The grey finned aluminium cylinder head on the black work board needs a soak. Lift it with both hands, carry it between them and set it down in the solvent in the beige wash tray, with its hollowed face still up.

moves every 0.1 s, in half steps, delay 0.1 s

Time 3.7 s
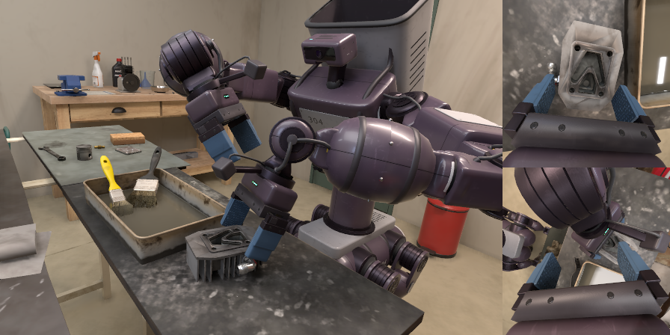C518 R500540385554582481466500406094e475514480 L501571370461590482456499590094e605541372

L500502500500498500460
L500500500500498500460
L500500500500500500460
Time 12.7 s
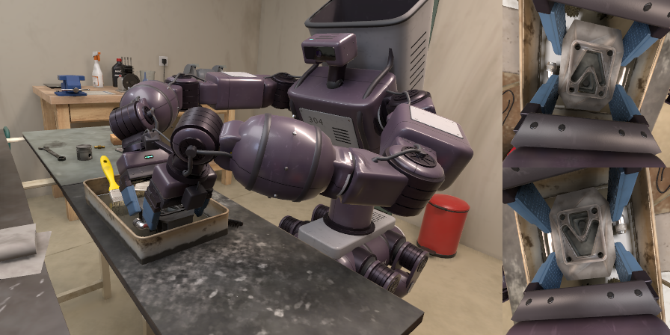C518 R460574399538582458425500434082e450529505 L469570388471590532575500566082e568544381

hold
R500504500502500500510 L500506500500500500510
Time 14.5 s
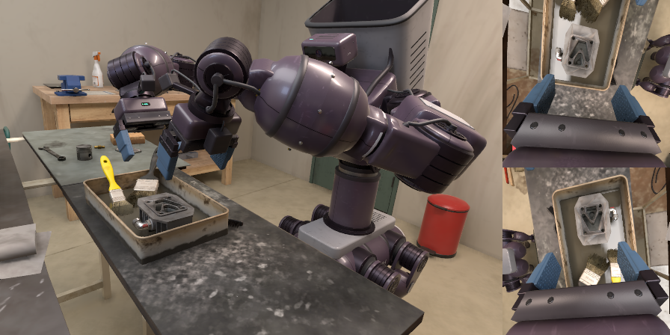C518 R455549412538582457425500434094e445515518 L479543384471590532575501566094e574532377

R499486508 L506484499
L502492500
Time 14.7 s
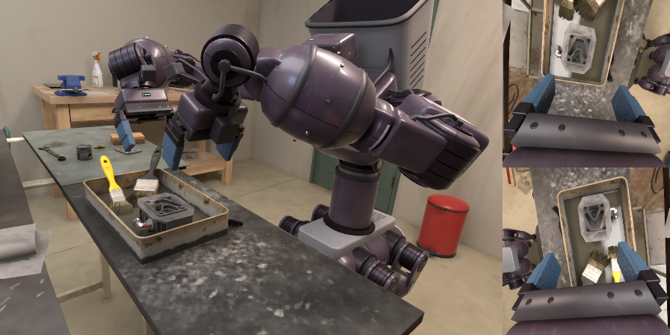C518 R455546414538582458425501434094e444513519 L481540384471590533575500566094e575530376

hold
hold
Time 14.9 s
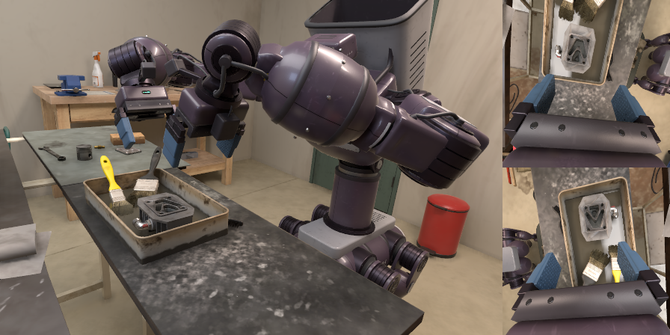C518 R455545414538582458425501434094e444513520 L481539384471590533575500566094e575530376

hold
R500500500
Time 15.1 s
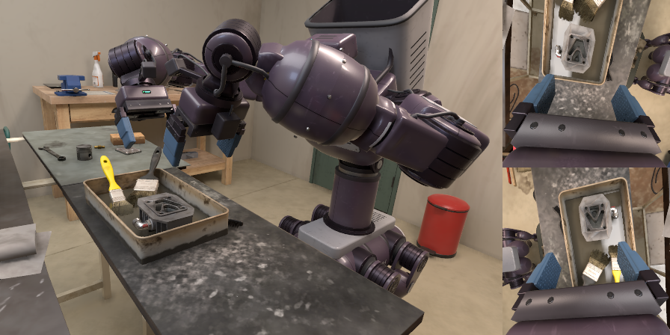C518 R455545414538582458425501434094e444513520 L481539384471590533575500566094e575530376

hold
hold
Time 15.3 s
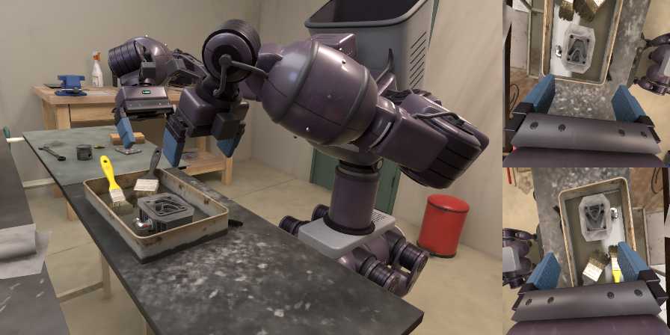C518 R455545414538582458425501434094e444513520 L481539384471590533575500566094e575530376

hold
hold
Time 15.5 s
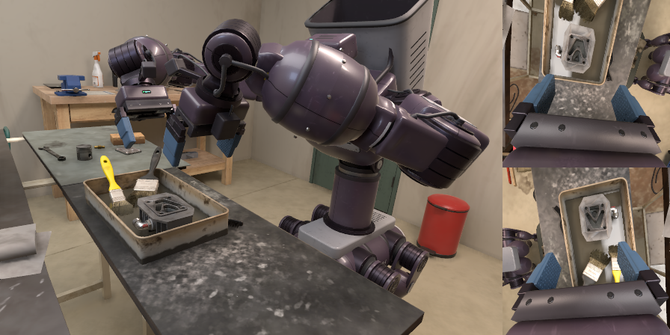C518 R455545414538582458425501434094e444513520 L481539384471590533575500566094e575530376

hold
hold
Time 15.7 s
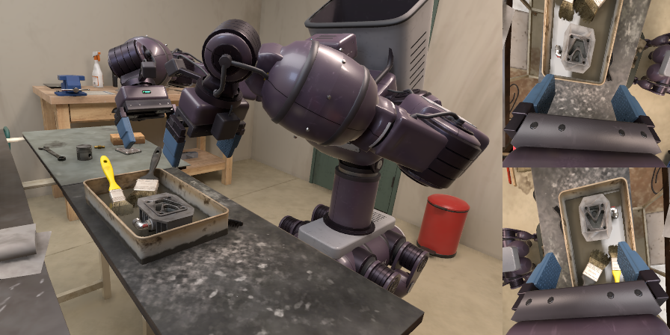C518 R455545414538582458425501434094e444513520 L481539384471590533575500566094e575530376

hold
hold
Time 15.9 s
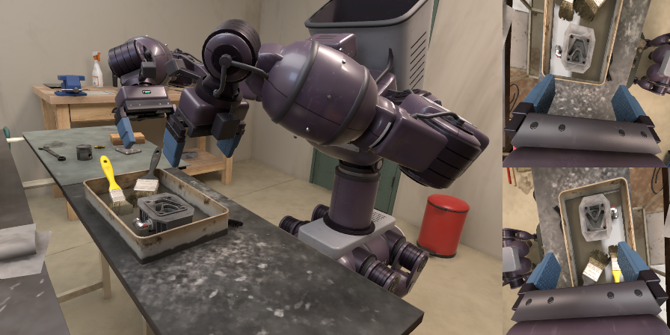C518 R455545414538582458425501434094e444513520 L481539384471590533575500566094e575530376

hold
hold
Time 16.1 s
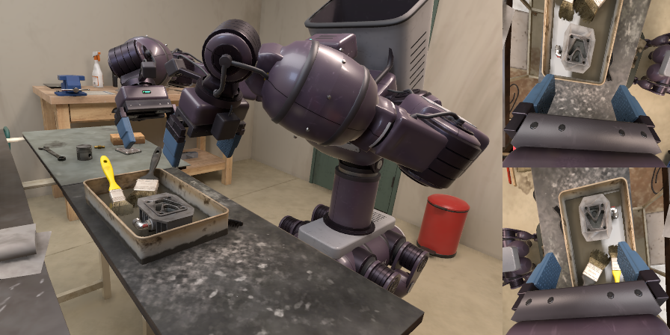C518 R455545414538582458425501434094e444513520 L481539384471590533575500566094e575530376

hold
hold
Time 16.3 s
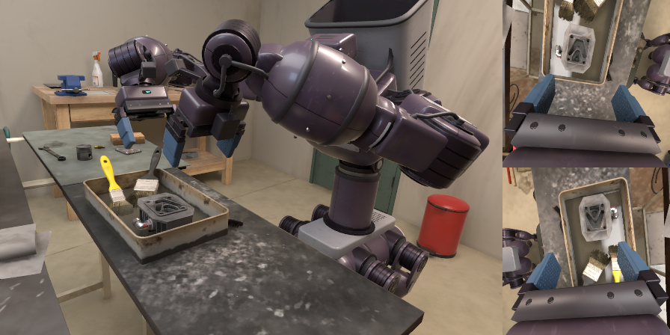C518 R455545414538582458425501434094e444513520 L481539384471590533575500566094e575530376

done
